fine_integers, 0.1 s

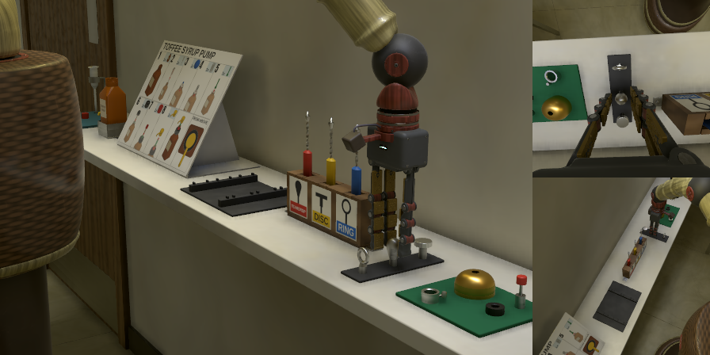R 383 -637 49, 0 1 -100, 27 96 1, 38. Camera -669 -1382 482, 69 67 -25, 70 -72 -1
38254,-63712,4870,4252,31119,104,3836

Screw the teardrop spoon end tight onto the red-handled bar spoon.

38270,-63657,5008,4174,31091,-6,3835
